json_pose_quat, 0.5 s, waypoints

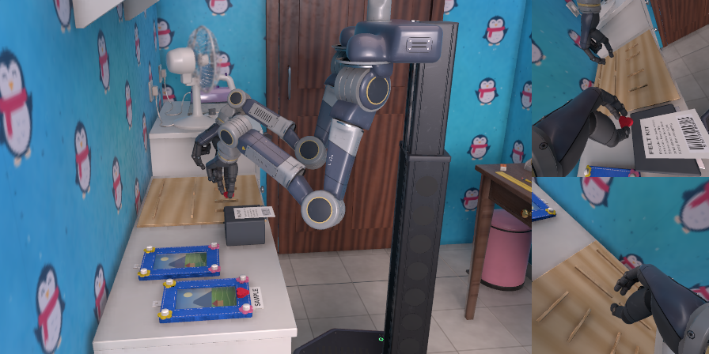R 541 -157 142, 0 0 -100, 94 34 0, 23, tips 15 28 124, 24 66 126, 6 66 125, -10 40 66, -21 39 60. L 437 65 134, 0 -1 -100, -52 85 -1, 19, tips 15 -28 124, 24 -61 125, 6 -63 125, -10 -43 56, -22 -42 51. Base. Camera 186 1383 640, 10 -94 -33, -99 -10 0
{"right": {"position": [0.541, -0.157, 0.142], "rotation": [0.001, -0.575, -0.818, -0.001], "gripper": 0.023, "thumb": [0.015, 0.028, 0.124], "index": [0.024, 0.066, 0.126], "middle": [0.006, 0.066, 0.125], "ring": [-0.010, 0.040, 0.066], "little": [-0.021, 0.039, 0.060]}, "left": {"position": [0.437, 0.065, 0.134], "rotation": [0.002, 0.269, -0.963, 0.003], "gripper": 0.019, "thumb": [0.015, -0.028, 0.124], "index": [0.024, -0.061, 0.125], "middle": [0.006, -0.063, 0.125], "ring": [-0.010, -0.043, 0.056], "little": [-0.022, -0.042, 0.051]}, "base": [0.000, 0.000, 0.000]}

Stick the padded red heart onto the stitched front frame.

{"right": {"gripper": 0.024, "middle": [0.006, 0.065, 0.125], "ring": [-0.010, 0.040, 0.065], "little": [-0.021, 0.039, 0.059]}, "left": {"position": [0.442, 0.119, 0.133], "rotation": [0.000, 0.520, -0.854, -0.001], "gripper": 0.004, "thumb": [0.015, -0.035, 0.123], "index": [0.023, -0.058, 0.124], "middle": [0.006, -0.061, 0.124]}}
